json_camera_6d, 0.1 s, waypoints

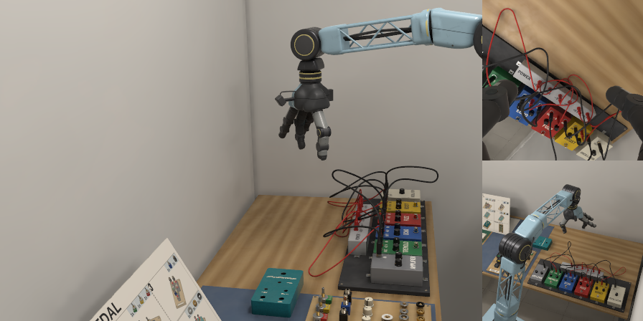R 191 -38 1669, 4 96 27, -35 -24 91, 99, tips 0 -62 176, 30 125 157, 0 60 178, -30 123 159. Base. Camera 722, -5 -96 -27
{"arm": {"position": [0.191, -0.038, 1.669], "rotation": [-0.937, 0.134, -0.323, -0.347, -0.240, 0.907], "gripper": 0.099, "thumb": [0.000, -0.062, 0.176], "index": [0.030, 0.125, 0.157], "middle": [0.000, 0.060, 0.178], "ring": [-0.030, 0.123, 0.159]}, "base": [0.000, 0.000, 0.000]}

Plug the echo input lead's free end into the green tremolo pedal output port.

{"done": true}
